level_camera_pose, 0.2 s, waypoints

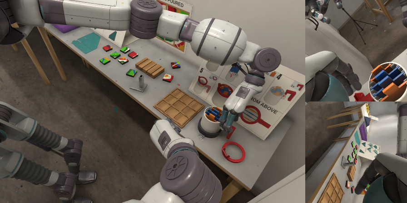R 80 511 303, 47 70 53, -69 -8 72, 25, tips 21 26 153, 22 90 155, 9 55 93. L 310 626 428, 12 98 -17, 71 3 71, 42, tips 21 -27 153, 34 -89 154, 10 -89 154. Base. Camera 746, 0 76 65, 100 0 0
R520628326547570553431492572025t500500500i500500500m500500500 L578657357512598483571503571042t500500500i500500500m500500500 B500500500

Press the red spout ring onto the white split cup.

R520628326548570553431492572025t501501500 L578651357512598483571504571043t500501500
